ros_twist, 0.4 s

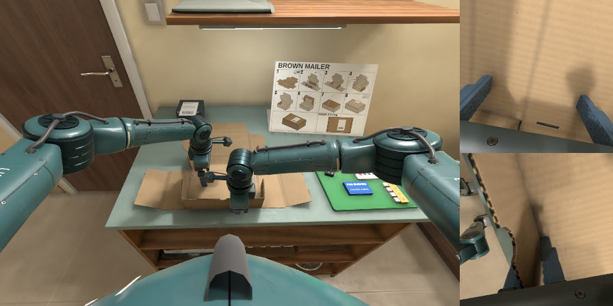R 415 -24 15, 2 1 -100, 100 -1 2, 14. L 566 88 20, 10 0 -100, -100 0 -10, 109. Base. Head 0 45. Camera 109 0 564, 71 0 -71, 0 -100 0

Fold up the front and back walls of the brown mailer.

right_twist: {linear: {x: -0.001, y: 0.000, z: 0.000}, angular: {x: 0.00, y: 0.00, z: 0.00}}
right_gripper: {position: 0.000}
left_twist: {linear: {x: 0.000, y: 0.000, z: 0.000}, angular: {x: 0.00, y: 0.00, z: 0.00}}
left_gripper: {position: 0.110}
cmd_vel: {linear: {x: 0.000, y: 0.000}, angular: {z: 0.000}}
head: {pan: 0.00, tilt: 0.00}
